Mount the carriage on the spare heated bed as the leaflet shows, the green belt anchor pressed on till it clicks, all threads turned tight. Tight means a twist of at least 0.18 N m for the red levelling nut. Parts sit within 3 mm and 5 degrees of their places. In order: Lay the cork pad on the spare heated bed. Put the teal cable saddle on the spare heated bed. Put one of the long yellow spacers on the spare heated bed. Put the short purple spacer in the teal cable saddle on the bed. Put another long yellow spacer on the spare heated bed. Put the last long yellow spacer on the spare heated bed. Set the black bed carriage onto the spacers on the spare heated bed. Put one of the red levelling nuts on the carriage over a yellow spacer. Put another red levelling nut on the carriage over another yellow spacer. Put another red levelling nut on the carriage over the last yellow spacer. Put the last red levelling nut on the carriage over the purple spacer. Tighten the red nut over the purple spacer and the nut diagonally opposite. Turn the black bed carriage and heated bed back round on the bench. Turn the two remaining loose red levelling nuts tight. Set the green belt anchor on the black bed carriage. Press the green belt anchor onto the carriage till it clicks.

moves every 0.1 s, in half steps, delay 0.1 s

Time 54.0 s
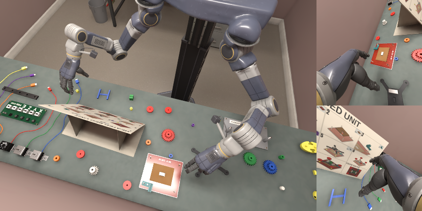C562 R405676371500600500451500413096t515488623i521606624m504606625r487607622l472604602e444683436 L546681281500600500587500550096t515510623i523396625m506395626r490460566l478461559e622665337

R458542540500486500500 L447512556500490500500t500488500i500510500m500512500
R447552548500484500500 L435516569500488500500t500489500i500510500m500511500
R442558550500482500500 L429518576500488500500t500486500i500510500m500512500e470520496
R440560550500480500500 L427520575500488500500t500488500i500510500m500512500e463516492
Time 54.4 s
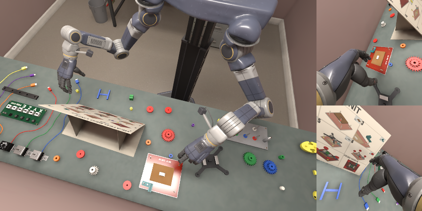C562 R396685378500600500459500409096t515488623i521606624m504606625r487607622l472604602e447685440 L535684292500600500583500556064t515491625i524412626m506411626r490460566l478461559e618669338

R445554547499482502500 L427520575500486500500t500497500i500511500m500512500e454518487
R451546542499484502500 L429520578500486500500t500498500i500505500m500505500e444518484
R461538535500488500500 L429520578500486500500t500501500e436516484
R470528527500490500500 L427520577500486500500t500495499i500503499m500502499r500500499e428512484
